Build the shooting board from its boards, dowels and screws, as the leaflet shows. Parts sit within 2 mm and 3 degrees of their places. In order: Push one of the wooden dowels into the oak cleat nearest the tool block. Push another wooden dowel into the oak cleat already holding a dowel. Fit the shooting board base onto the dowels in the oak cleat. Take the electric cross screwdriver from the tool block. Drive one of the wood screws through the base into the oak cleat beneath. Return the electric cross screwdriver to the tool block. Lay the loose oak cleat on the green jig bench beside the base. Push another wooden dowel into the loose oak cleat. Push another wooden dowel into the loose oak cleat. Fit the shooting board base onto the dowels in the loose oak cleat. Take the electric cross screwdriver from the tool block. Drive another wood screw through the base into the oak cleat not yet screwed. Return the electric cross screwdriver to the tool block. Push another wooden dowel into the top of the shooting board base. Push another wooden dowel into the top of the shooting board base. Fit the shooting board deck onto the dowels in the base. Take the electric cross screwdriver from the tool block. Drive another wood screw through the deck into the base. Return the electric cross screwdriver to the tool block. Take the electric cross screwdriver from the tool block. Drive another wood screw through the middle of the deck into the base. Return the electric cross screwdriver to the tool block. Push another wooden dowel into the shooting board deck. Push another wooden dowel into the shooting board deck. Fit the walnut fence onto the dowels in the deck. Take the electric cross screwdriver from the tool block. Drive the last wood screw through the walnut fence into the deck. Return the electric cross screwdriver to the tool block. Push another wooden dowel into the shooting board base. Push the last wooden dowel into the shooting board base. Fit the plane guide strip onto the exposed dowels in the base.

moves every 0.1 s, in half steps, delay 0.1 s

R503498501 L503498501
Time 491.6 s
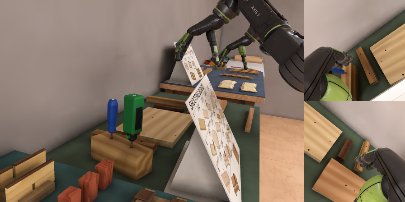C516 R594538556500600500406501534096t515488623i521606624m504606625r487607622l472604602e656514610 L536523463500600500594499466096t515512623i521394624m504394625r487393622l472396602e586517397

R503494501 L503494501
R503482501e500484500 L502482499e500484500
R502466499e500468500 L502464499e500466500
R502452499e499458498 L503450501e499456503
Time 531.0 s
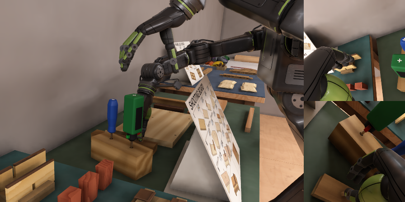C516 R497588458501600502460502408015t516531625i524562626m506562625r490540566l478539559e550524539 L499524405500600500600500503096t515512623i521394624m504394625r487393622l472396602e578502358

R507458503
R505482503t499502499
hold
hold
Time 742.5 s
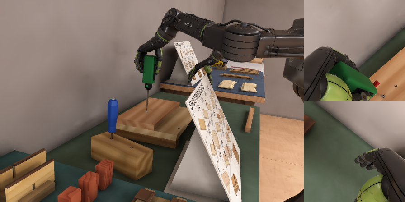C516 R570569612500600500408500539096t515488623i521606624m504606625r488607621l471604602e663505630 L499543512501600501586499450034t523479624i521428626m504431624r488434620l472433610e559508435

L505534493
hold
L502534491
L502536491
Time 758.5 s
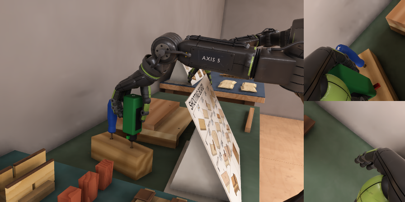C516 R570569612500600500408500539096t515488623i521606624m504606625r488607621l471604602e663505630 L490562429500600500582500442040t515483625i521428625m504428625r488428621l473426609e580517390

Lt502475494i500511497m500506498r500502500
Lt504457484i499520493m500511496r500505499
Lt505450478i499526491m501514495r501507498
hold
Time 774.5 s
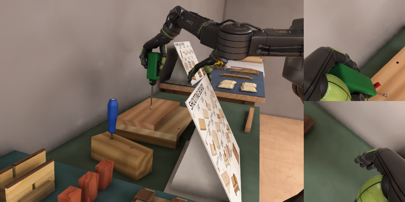C516 R570569612500600500408500539096t515488623i521606624m504606625r488607621l471604602e664505630 L503540523500600498585499447035t517480624i523430625m505429625r488430621l472433609e559508444

L504506497
L502504498
R502498498 L502496498
hold
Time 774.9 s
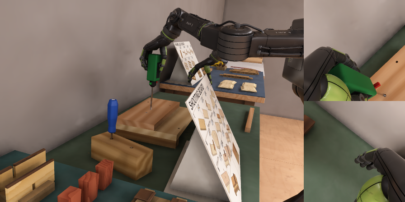C516 R570569612500600500408500539096t515488623i521606624m504606625r488607621l471604602e664505630 L504542523500600499585500447035t517480624i523430625m505429625r488430621l472433609e559508443

hold
hold
hold
hold
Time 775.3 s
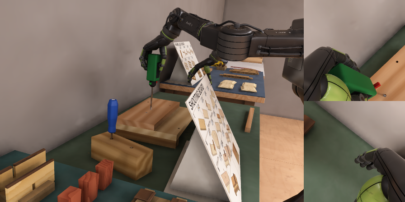C516 R570569612500600500408500539096t515488623i521606624m504606625r488607621l471604602e663505630 L503542523500600498585499447035t517480624i523430625m505429625r488430621l472433609e559508443

hold
L503502495
L503510495
L503516495498500498500
L501522496
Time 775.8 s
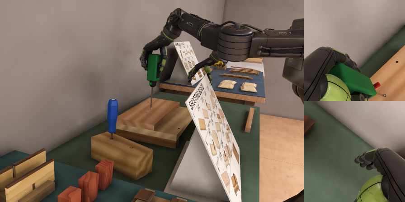C516 R570569612500600500408500539096t515488623i521606624m504606625r488607621l471604602e663505630 L504542523499600498585500447035t517480624i523430625m505430625r488431621l472433609e559509443

L501526496t502451478i497530489r502507498
L501528494
L501530494497500496500t504450476i499527490m500514495r499505499
L500530492
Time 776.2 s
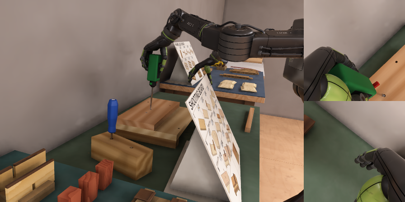C516 R570569612500600500408500539096t515488623i521606624m504606625r488607621l471604602e663505630 L504542523499600499585500447035t518480624i519429625m504430624r490432620l472433609e559509444

hold
L500530492
L500532492
hold
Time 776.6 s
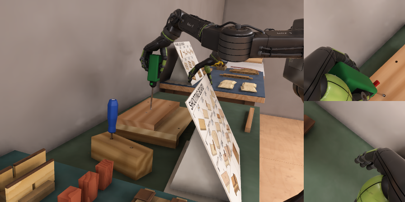C516 R570569612500600500408500539096t515488623i521606624m504606625r488607621l471604602e663505630 L504543523499600499585500447034t522478624i522428625m504430624r488433620l472433609e559509444

L500532492
L501532494
L501532494
L502534491
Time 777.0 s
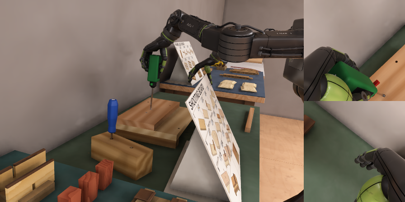C516 R570569612500600500408500539096t515488623i521606624m504606625r488607621l471604602e663505630 L504543523499600499585500447034t523478624i522428625m504430624r488433620l472433609e559509444

hold
L500534492
L500534492t498453477r500504500
L500534492
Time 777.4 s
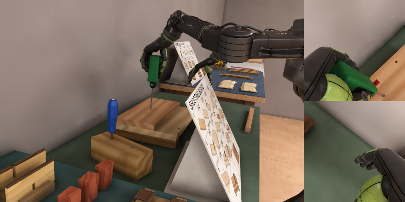C516 R570569612500600500408500539096t515488623i521606624m504606625r488607621l471604602e663505630 L504544523499600499585500447034t524478624i522427625m504431624r488434620l472433609e559510444

L502536491
Lr501505499
L502536491
hold
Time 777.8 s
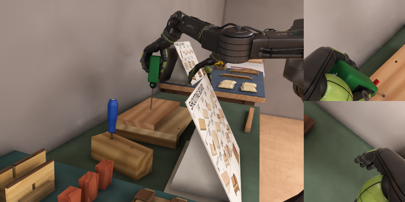C516 R570569612500600500408500539096t515488623i521606624m504606625r488607621l471604602e663505630 L504544523499600499585500447033t527477623i522427625m504431624r488436621l472433609e559510443

L500536492
L500536492
L502538491
hold
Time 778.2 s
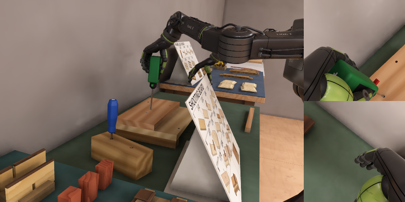C516 R570569612500600500408500539096t515488623i521606624m504606625r488607621l471604602e663505630 L504545524499600499585501447033t529477623i521427625m504432624r488437620l472433609e559510444

L502538489
L502538489
L502540489
L502540491m500512497r500504499
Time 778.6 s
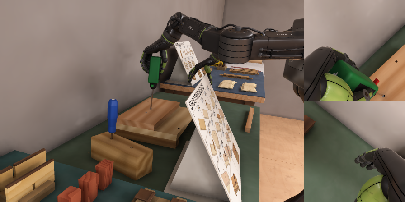C516 R570569612500600500408500539096t515488623i521606624m504606625r488607621l471604602e663505630 L504545523499600499585501448032t529477623i521427625m504432623r488438620l472433609e559511443

L502540491
L502540491
hold
Lt492454479r500501500
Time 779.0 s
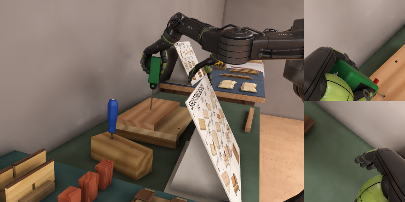C516 R570569612500600500408500539096t515488623i521606624m504606625r488607621l471604602e663505630 L504545524498600499585501448032t531477623i521427625m503433624r488439620l472433609e559511443

hold
hold
hold
hold
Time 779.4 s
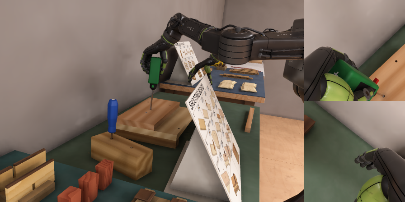C516 R570569612500600500408500539096t515488623i521606624m504606625r488607621l471604602e663505630 L504546523498600499585501448031t532476623i520426625m503433624r488439620l472433609e559511443

hold
hold
hold
Lr500499500
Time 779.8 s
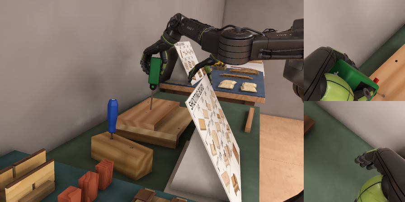C516 R570569612500600500408500539096t515488623i521606624m504606625r488607621l471604602e663505630 L504546523498600499585501448031t532476623i520426625m503433624r488439620l472433609e559511443

hold
hold
Lr500503500
hold
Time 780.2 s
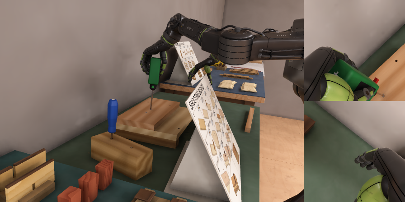C516 R570569612500600500408500539096t515488623i521606624m504606625r488607621l471604602e663505630 L503546523498600499585501448031t532475623i520426625m503433624r488438620l472433609e559511443

Lr500501500
Lr500496501
hold
hold
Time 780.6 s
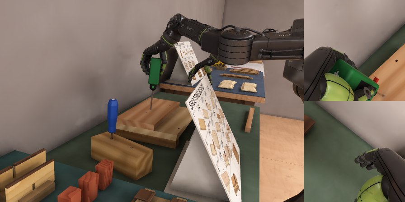C516 R570569612500600500408500539096t515488623i521606624m504606625r488607621l471604602e663505630 L503546523498600499585501448030t534475622i520426625m503434624r488438621l472433609e559511443

Lt489457479r500503499
hold
hold
L503510493r500499500
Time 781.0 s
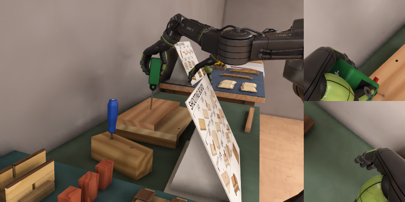C516 R570569612500600500408500539096t515488623i521606624m504606625r488607621l471604602e663505630 L503546523498600499586501448029t535474622i520426625m503434623r488439620l472433609e559511443

L502490489t487463485i500527493m501508498r500497501
L497468466499506496500t487469489i500523494m501506498
L494450436502508498500t489474492i501520496m501507498r501500500
L488456407502508500500t493477493i501518496r500504499
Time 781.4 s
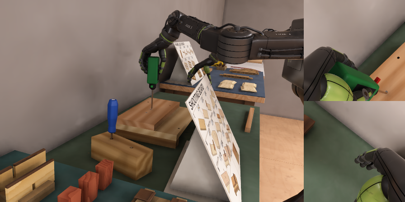C516 R569569612500600500408500539096t515488623i521606624m504606625r488607621l471604602e663506630 L502543519500600498584499446033t527476624i519425625m503430625r487435622l472433609e559510441

L488478388500508500500t496479494i501516497m501508497e510492417
L485494381500508498500t498479494i500514497m500507497
L483494383500508498500t499480495i500513498r500502499
L484494387500508498500t500481495i500512498m500506498
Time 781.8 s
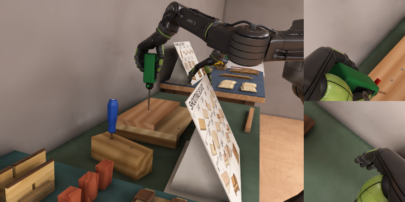C516 R570569612500600500408500539096t515488623i521606624m504606625r488607621l471604602e664506630 L499539492501600498581498441035t527478624i520426626m503431625r487436622l472433609e562509420

L484494385500508498500t499482495
L484494385500508498500t499482496i500511498m501505499
L484494385500508500500t498483496
L483494383500508500500e527494450
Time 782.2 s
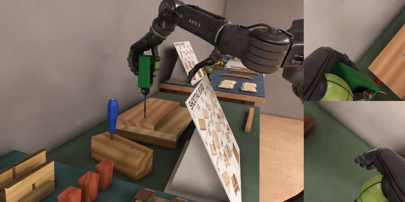C516 R570569612500600500408500539096t515488623i521606624m504606625r488607621l471604602e664506630 L495538468501600498577498436035t528478624i520426626m504431625r487436621l472433609e568510406

L485496383500508498500m500505498
L484494385500508498500
L484496387500508500500
L486494395500508500500
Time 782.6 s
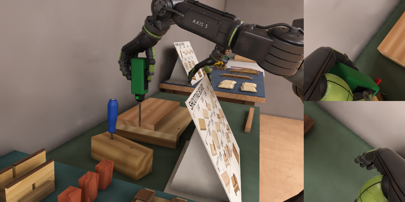C516 R570569612500600500408500539096t515488623i521606624m504606625r488607621l471604602e664505630 L491538443502600498573497431035t527478624i520426626m503431625r487436621l472433609e573510398

L489496411500506500500
L492506440498504500500
L498516470
L502512491
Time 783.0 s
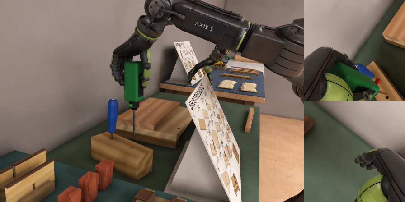C516 R570569612500600500408500539096t515488623i521606624m504606625r488607621l471604602e664505630 L489541429502600498570497429035t527478624i520426626m503431625r487436621l472433609e574510396

L502500498500500500500
hold
hold
hold
hold
